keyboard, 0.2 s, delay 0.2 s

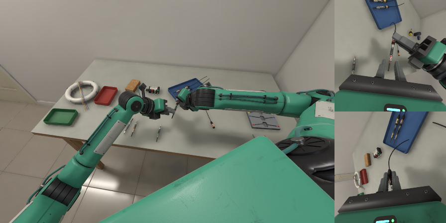R 61 521 500, -37 70 61, 74 62 -25, 11. L 11 508 417, 68 66 33, 73 -65 -22, 24. Camera 1464, 0 77 64, 100 0 0

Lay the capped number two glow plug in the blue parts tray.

R> d14 f1 w30 k3 e6 l4 x11 L> a25 f8 s2 i1 q1 j5
